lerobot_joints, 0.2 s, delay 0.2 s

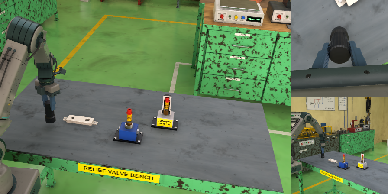R joints 29 33 31 107 -22 46 -135, 546 -48 111, 0 0 -100, -52 -85 0, 38. Torso joints 548. Camera -742 -532 955, 86 4 -51, 7 -100 5
{"j1.pos": 29.4, "j2.pos": 32.6, "j3.pos": 30.7, "j4.pos": 107.0, "j5.pos": -22.4, "j6.pos": 46.4, "j7.pos": -135.3, "grip.pos": 34, "t1.pos": 548.2}

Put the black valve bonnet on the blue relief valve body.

{"j1.pos": 38.4, "j2.pos": 29.4, "j3.pos": 29.3, "j4.pos": 103.2, "j5.pos": -17.8, "j6.pos": 52.2, "j7.pos": -138.4, "grip.pos": 0, "t1.pos": 548.3}
